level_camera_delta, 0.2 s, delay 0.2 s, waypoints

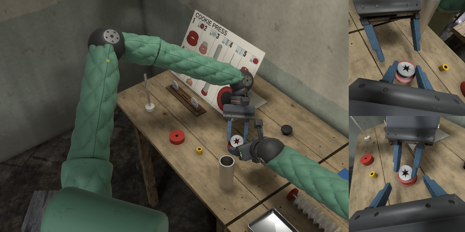R 167 1057 925, -28 65 71, 93 0 37, 84. L 151 1065 968, -13 71 -70, -98 0 18, 46. Base. Camera 1117, -5 69 72, 100 7 0

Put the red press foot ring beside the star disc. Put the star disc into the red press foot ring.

R500500500500500500500 L501508501500500500512 B500499500
